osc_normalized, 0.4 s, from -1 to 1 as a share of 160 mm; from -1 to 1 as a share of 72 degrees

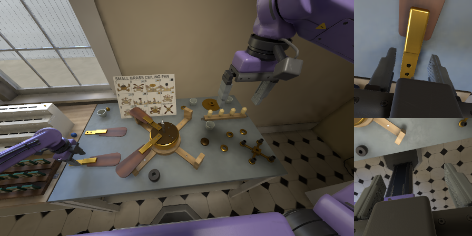R 372 -203 461, 0 0 -100, 0 -100 0, 94. L 435 496 55, 0 0 -100, -100 -1 0, 52. Base. Camera 128 -6 675, 66 -6 -75, -9 -100 0

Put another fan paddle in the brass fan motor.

[0.000, 0.000, 0.000, 0.000, 0.000, 0.000, -1.00, 0.004, -0.140, -0.162, 0.000, 0.000, 0.000, -0.10, 0.000, 0.000, 0.000]
